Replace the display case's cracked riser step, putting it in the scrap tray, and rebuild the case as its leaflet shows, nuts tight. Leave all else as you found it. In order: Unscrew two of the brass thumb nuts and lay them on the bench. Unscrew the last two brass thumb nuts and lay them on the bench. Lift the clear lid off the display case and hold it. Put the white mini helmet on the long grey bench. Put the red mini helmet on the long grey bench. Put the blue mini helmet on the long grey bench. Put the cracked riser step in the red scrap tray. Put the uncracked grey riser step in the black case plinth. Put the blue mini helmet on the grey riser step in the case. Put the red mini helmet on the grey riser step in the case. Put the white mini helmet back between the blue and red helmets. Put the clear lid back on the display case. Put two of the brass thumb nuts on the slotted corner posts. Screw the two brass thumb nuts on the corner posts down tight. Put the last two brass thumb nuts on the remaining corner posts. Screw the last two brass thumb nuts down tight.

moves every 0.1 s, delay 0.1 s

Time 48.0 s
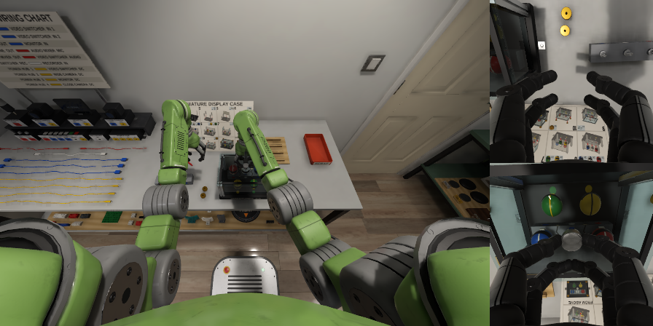C555 R502660365500600500400500500020t518483645i518519646m482505641r482496641e530607293 L441655369500600499400500500038t518527647i518473646m482473646r482527646e447606293 E500555

R514469499 L514499498
R527474500 L527497499
R539485500 L541498499
R551495500 L556499499
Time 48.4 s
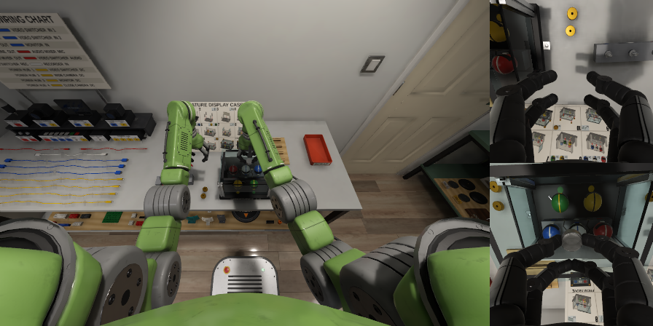C555 R509651365500600500400500500020t518483645i518519646m482505641r482496641e535604293 L449655369500600500400500500038t518527647i518473646m482473646r482527646e452607294 E500555

R557497501 L565499499
R561499501 L570499499
R561498501500500500500 L570499498
R560498501 L565499498
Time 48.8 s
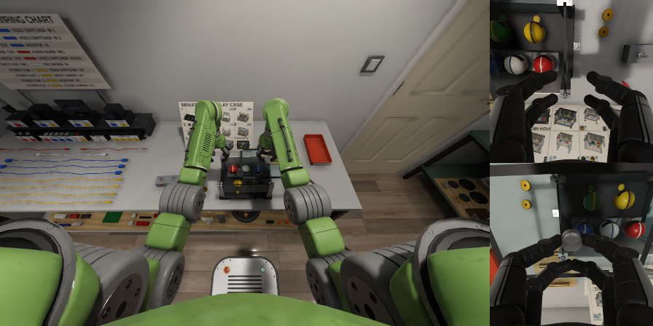C555 R532650366499600500400499500020t518483645i518519646m482505641r482496641e544605291 L475655369499600499400499500038t518527647i518473646m482473646r482527646e462608296 E500555

R559498500 L558499498
R559498500 L545503499501500499500
R559498501 L532509499
R558498501 L517523499
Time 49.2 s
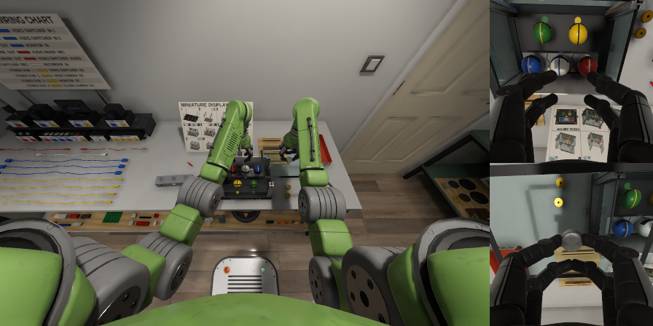C555 R557650367499600500400499500020t518483645i518519646m482505641r482496641e553606292 L497656369499600500400499500038t518527647i518473646m482473646r482527646e471608298 E500555

R555498501 L507536499
R549498500 L501543498
R541498500 L499541499
R528497499 L497535499
